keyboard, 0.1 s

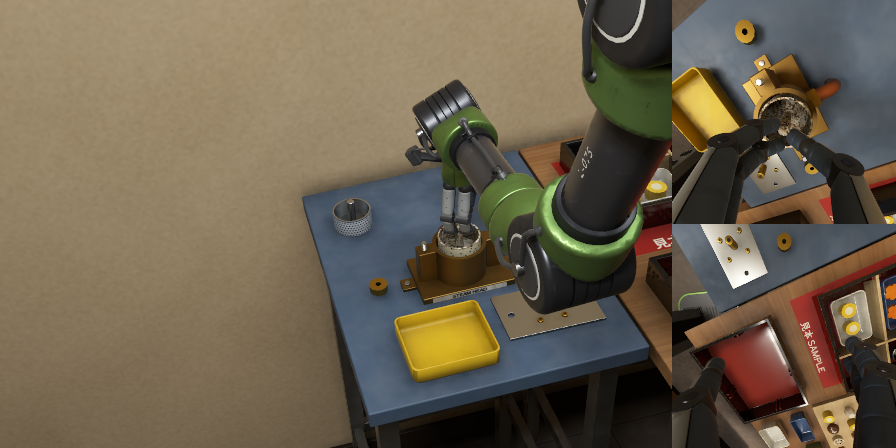R 400 770 1011, 0 100 0, 10 0 100, 126, tips 0 -75 146, 12 74 147, -12 74 147. L 99 859 1031, -3 100 -7, 39 8 92, 3, tips 0 11 145, 12 -12 148, -12 -5 145. Base. Camera 965, -7 63 77, 99 11 0

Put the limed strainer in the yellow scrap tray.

L> a1 r18 s5 q1 x3
